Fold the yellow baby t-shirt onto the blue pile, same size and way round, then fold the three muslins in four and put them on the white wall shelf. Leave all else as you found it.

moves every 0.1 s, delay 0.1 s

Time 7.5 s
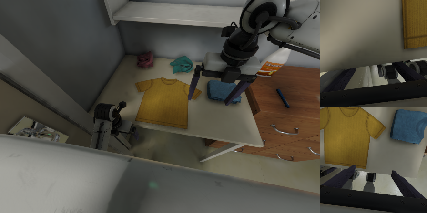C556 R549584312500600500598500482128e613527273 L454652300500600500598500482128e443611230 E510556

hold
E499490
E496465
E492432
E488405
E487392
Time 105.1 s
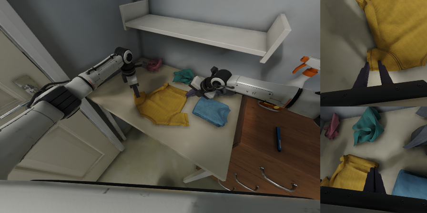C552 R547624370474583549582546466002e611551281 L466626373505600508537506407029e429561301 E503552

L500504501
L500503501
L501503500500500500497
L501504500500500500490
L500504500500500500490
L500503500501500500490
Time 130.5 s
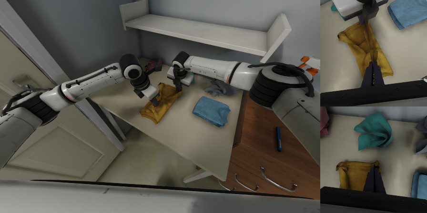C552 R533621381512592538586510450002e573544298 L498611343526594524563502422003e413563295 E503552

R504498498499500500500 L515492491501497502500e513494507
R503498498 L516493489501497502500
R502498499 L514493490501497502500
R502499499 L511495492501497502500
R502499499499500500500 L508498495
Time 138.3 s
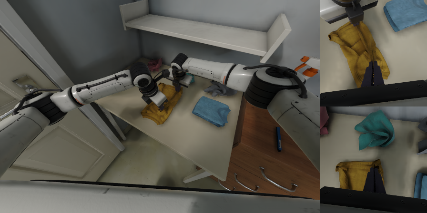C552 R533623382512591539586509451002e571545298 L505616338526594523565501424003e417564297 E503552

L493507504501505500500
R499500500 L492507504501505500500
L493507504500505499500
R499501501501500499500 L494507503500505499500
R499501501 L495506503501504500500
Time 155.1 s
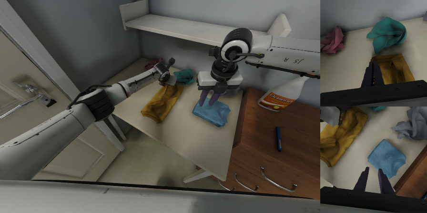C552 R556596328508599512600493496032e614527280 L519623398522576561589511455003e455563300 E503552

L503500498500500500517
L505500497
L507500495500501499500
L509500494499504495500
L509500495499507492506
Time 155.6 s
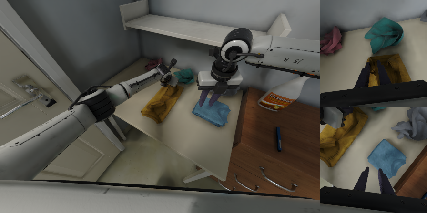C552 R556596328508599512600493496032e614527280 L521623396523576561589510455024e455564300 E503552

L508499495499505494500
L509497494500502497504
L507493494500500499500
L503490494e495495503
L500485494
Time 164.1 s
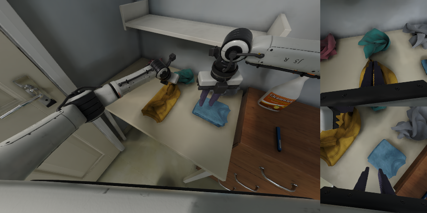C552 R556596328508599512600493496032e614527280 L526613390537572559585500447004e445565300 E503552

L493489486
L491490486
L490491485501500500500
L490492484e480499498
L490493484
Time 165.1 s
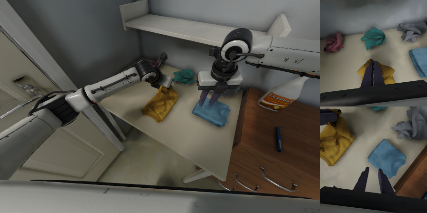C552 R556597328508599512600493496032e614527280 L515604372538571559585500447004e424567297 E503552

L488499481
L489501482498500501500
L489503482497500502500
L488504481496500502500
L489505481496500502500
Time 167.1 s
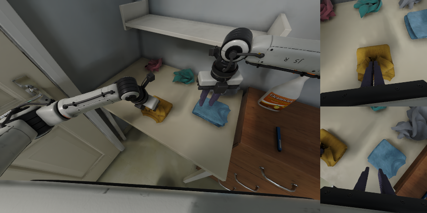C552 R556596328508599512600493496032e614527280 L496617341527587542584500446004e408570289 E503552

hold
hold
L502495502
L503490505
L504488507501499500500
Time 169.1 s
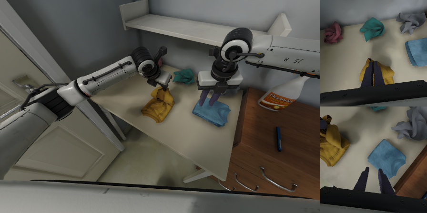C552 R556596328508599512600493496032e614527280 L510600364530582549585500447004e424562299 E503552

L492512488499500500500
L490516483498500501500
L490516484498500502500
L491514486497500502500
L493513487
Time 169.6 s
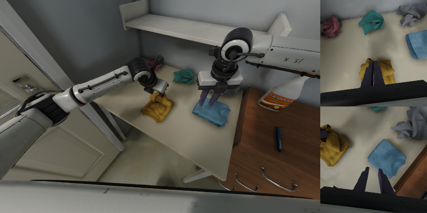C552 R556596328508599512600493496032e614527280 L506607358529583547585500447004e419565297 E503552

L493513488498500501500
L494512489498500501500
L494511491498500501500
L494510491498500501500
L495510491498500501500
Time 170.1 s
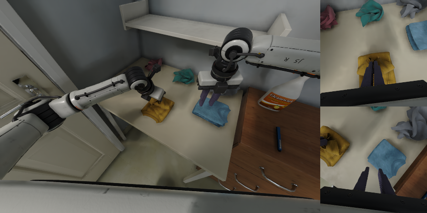C552 R556596328508599512600493496032e614527280 L502614351528585544585500447004e415568294 E503552

L496510492
L496509493499500501500
L497505496
hold
hold
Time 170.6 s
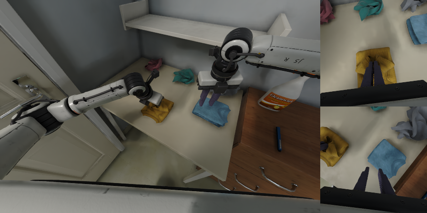C552 R556596328508599512600493496032e614527280 L500618348527587542585500447004e413570292 E503552

L500500500
hold
L500502499502500500500
L499504498503500499516
L498505498504499497500
L499504498504500497536
L499503498504500498500
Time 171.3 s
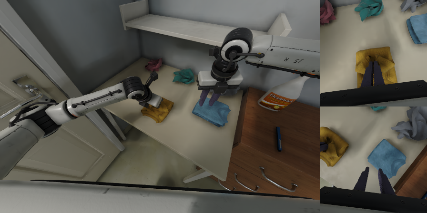C552 R556596328508599512600493496032e614527280 L500619347528584546585500447004e411572290 E503552

L499502498504500498540
L498503497502500499521
L498502496500500499507
L496502494
L495501491500500500500
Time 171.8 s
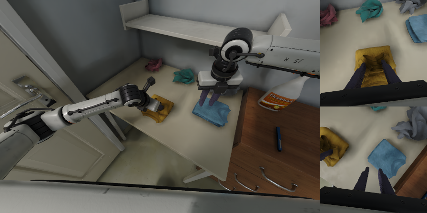C552 R556596328508599512600493496032e614527280 L499620346531581550585500447055e408574287 E503552

L494501489e492497496
L492501488
L492500488
L492501487
L492499487
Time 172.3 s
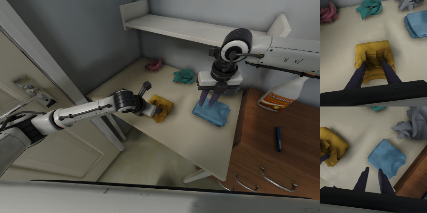C552 R556597328508599512600493496032e614527280 L496621340531581550585500447055e403574284 E503552

L492498487
L491493488
L489488490
L486483493
L482479496499500501500
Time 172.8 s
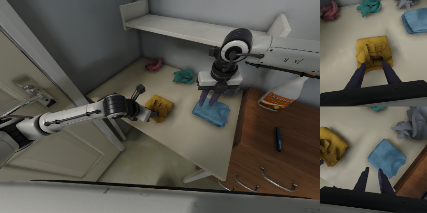C552 R556597328508599512600493496032e614527280 L491619333531581550585500447055e397572280 E503552

L479477500496500503500
L479477502494500504500
L486486502
hold
hold
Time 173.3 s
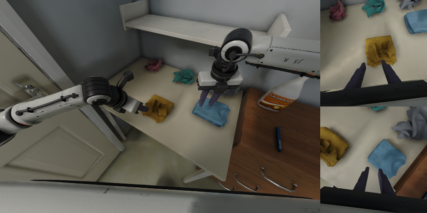C552 R556597328508599512600493496032e614527280 L480607332528585545585500447055e391564280 E503552

hold
hold
L502498502499504502500
L504497504498508504497
L505497505498509505500
L505498505499509506500
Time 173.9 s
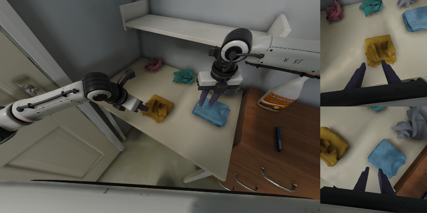C552 R556597328508599512600493496032e614527280 L481606333528586542582502442055e392563281 E503552

L505498505499509506500
L506497506499510506500
L506498506498511506497
L506498506498512507495
L506498507498512507500
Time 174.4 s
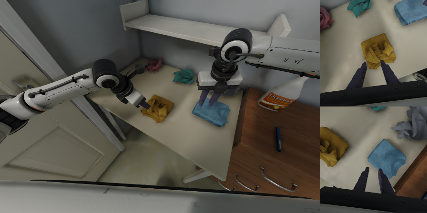C552 R556597328508599512600493496032e614527280 L484605337525590535568509428049e398560288 E503552

L506498508498513508500
L507499508498514508500
L507499508498514508496
L507499508498514509500
L507500509498515509500
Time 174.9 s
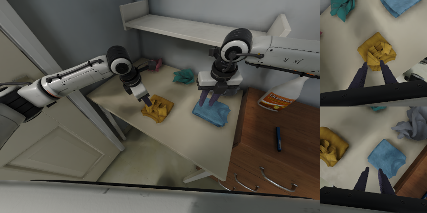C552 R556597328508599512600492496032e614527280 L488604341519595525545514412043e407556295 E503552

L508501509498516507500
L509501509498517505500
L509502509498517504500e516491508
L508502508497517504496
L508502508497517504500
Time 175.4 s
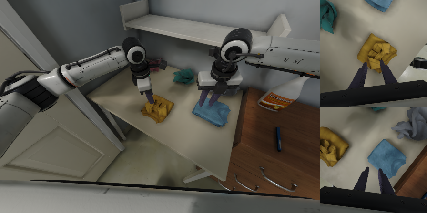C552 R556597328508599512600492496032e614527280 L492605345513598517517514402043e418551301 E503552

L508503508498517504495
L508504508498516504500
L507504508498514504496
L507504507498513504500
L506505507499513503500
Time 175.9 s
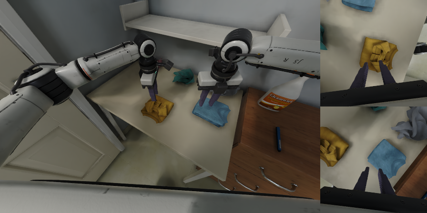C552 R556597328508599512600492496032e614527280 L497607350508599507481508402038e429549304 E503552

L506505507499513503500
L506505506498512503500
L505504505498511503500
L504504505499510503497
L505504505499509502500
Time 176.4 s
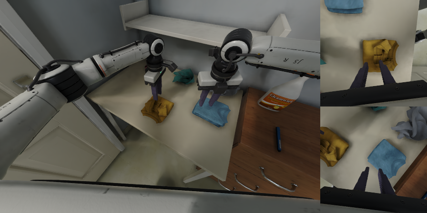C552 R556597328508599512600493496032e614527280 L500609353503600501458502409038e440547305 E503552

L505504505499509502500
L503503503
L501501501
hold
hold
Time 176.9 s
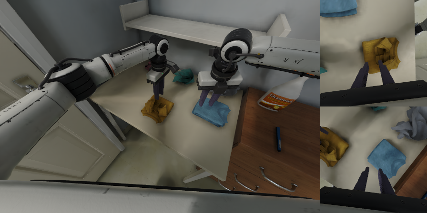C552 R556597328508599512600493496032e614527280 L502611355500600499447499415035e446546305 E503552

hold
L500500500500501500500
hold
hold
L500502496500499500503
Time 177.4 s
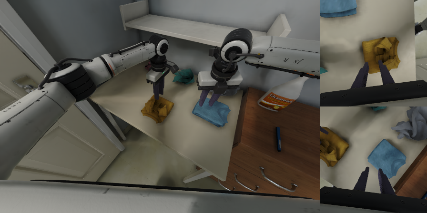C552 R556597328508599512600493496032e614527280 L502611355500600499447500416035e446547305 E503552

L501503492500499500504
L500504491
L500506491500500500503
L501508492
L500509493
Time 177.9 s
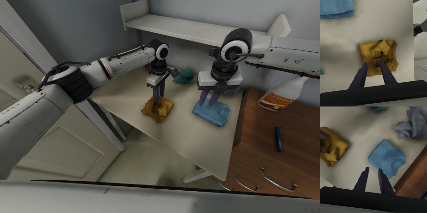C552 R556597328508599512600493496032e614527280 L502613351500600500447500415042e443548305 E503552

L499510496
L499510498
L500511499
L500511499
L500510500
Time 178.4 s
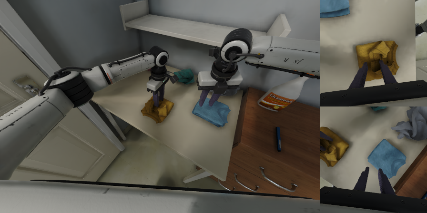C552 R556597328508599512600493496032e614527280 L502619349500600499447500415042e442552305 E503552

L500508500501500500500
L500505500
hold
L500500500
hold
L500500500500500500490
L500500500499500500490
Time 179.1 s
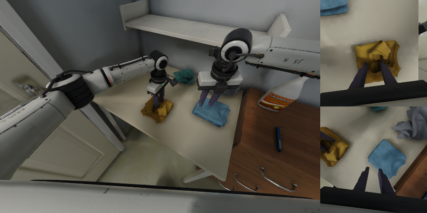C552 R556597328508599512600493496032e614527280 L502622349500600500447500415042e441554304 E503552

L501500499499500500490
L501500498
L499500498
L498500498500500500490
L498500498500500500490
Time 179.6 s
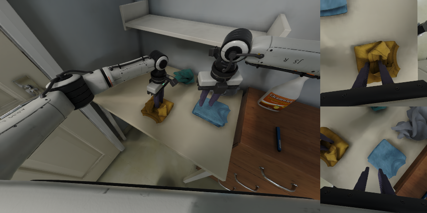C552 R556597328508599512600493496032e614527280 L501622349500600500447500415032e441554304 E503552

L499500498500500500490
L499500498
hold
L500500500500500500490
L500500500500500500490
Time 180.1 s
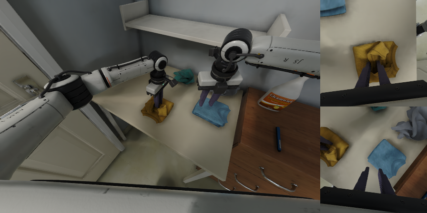C552 R556597328508599512600493496032e614527280 L501622348500600500447500415012e440554304 E503552

L500500500500500500494
L500500500500500500494
L500500501500500500495
Le500496501
L500500500
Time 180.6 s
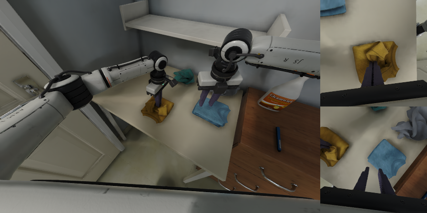C552 R556597328508599512600493496032e614527280 L501622348500600500447500415002e440554304 E503552

hold
hold
hold
L500496500
L500492500
L500490500
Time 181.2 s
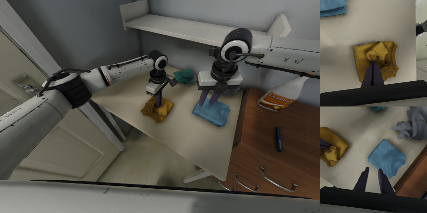C552 R556597328508599512600493496032e614527280 L501621348500600500447500415002e440553304 E503552

L499490499
L499490499
L499490499
L499489497499501501500
L497487495498501502500
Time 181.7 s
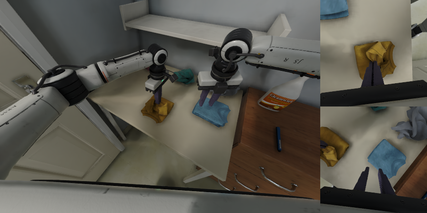C552 R556597328508599512600493496032e614527280 L501616348500600500447500415002e439550305 E503552

L496487493498500502500
L494490491497500502500
L493497489496500502500
L492502488495500503500
L493506488495500503500
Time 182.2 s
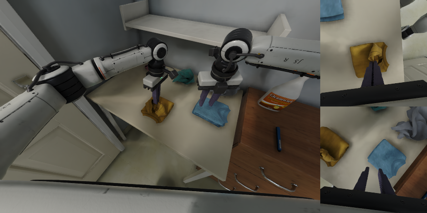C552 R556597328508599512600493496032e614527280 L497611343496600494447493416002e438548305 E503552

L494509489495500503500
L494510491496500503500
L495509494496500502500
L497509496497500502500
L498509496497500502500
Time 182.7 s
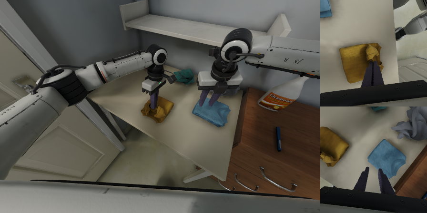C552 R556597328508599512600493496032e614527280 L494615338491599486448483417002e438550305 E503552

L499509497
L499508498498500501500
L499505499
hold
hold
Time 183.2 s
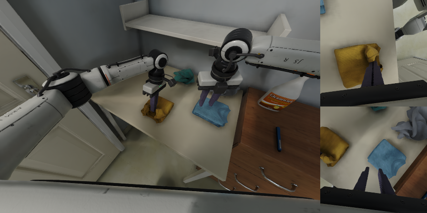C552 R556597328508599512600493496032e614527280 L494619337489598483448480417002e440552304 E503552

hold
L499501498498500501500
L498503496496500502514
L497504496497500502500
L498504497499500501524
L498503496
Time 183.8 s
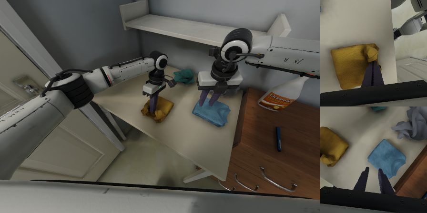C552 R556597328508599512600493496032e614527280 L493620335487597479448476418002e441553304 E503552

L497503494500500500528
L495504492
L494504491500500500504
L494502490
L493502489e487500499
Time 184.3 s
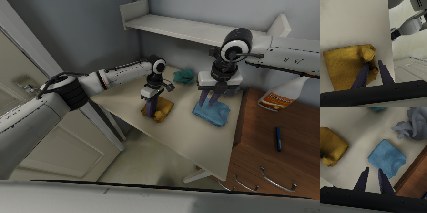C552 R556597328508599512600493496032e614527280 L490622331487597480448476418034e437555304 E503552

L493502488
L493501489
L492499489
L492497489500499500500
L492491490504498498500
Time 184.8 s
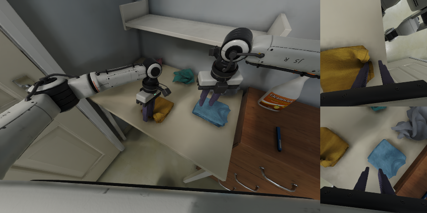C552 R556596328508599512600493496032e614527280 L487622326487597480448476418034e430555303 E503552

L492484493508496496500
L489477499509494495500
L485473504509492495500
L482473511508489495500
L482478516507488496500
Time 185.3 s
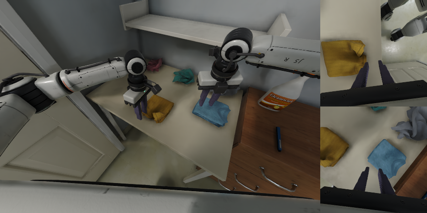C552 R556596328508599512600493496032e614527280 L480611324497600495457494410034e415552299 E503552

L488488511504492498500
hold
hold
hold
hold
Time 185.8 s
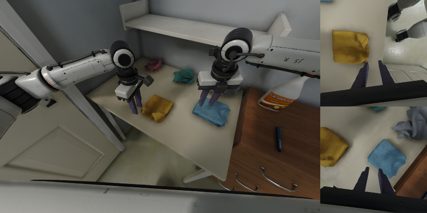C552 R556596328508599512600493496032e614527280 L476606328500600500466500406034e408550297 E503552

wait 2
R501500501500502501500 L503501503500496500497
R501500502499505501500 L506503507500492500493
R502500503499507501500 L507504507500491500500
R501500503500507501500 L506505506500490500489
R501500502500506501500 L506505506500490500500
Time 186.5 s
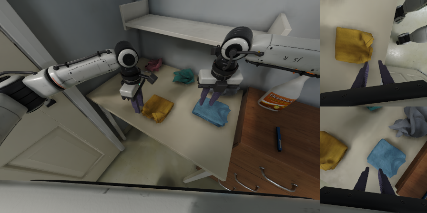C552 R556596329507599510599494488032e613527280 L478608330500600500477500403026e411551298 E503552

R502501502500506502500 L507506506500490500495
R502501503500507502500 L507506505500489500500
R502500504500507501500 L506506505501489500496
R502500503499508501500 L505507504501489500500
R501500503499508501500 L505508503500488500500
